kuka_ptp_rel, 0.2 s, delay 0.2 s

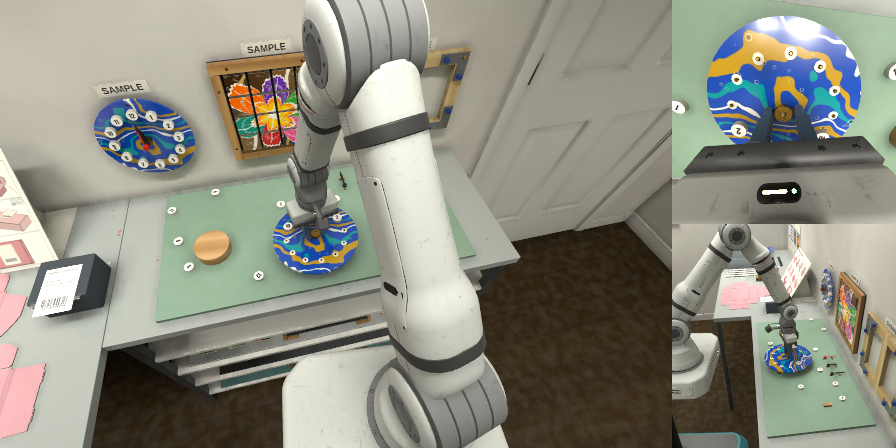R joints -18 34 121 -2 25 2, 487 137 61, 0 -1 -100, -30 95 -1, 30. Torso joints 525. Base. Head -7 53. Camera -3 141 748, 59 -7 -80, -12 -99 0

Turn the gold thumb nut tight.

PTP_REL {A1 0.09, A2 0.02, A3 0.01, A4 0.37, A5 -0.05, A6 -25.82}
